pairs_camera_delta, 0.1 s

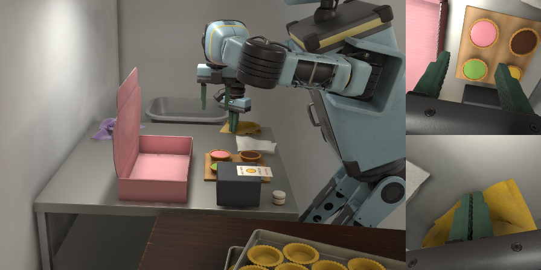R 110 -24 1675, -4 94 35, -81 -23 54, 2. L 37 -88 1378, -4 94 35, 100 5 -2, 56. Base. Camera 580, 3 -94 -35

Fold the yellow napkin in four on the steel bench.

R: position x=+0 y=-10 z=-2 rotation rx=+0.1 ry=+0.0 rz=+0.0 grip=-1 | L: position x=+0 y=+0 z=+0 | base forward=+0 left=+0 turn_left=+0.0
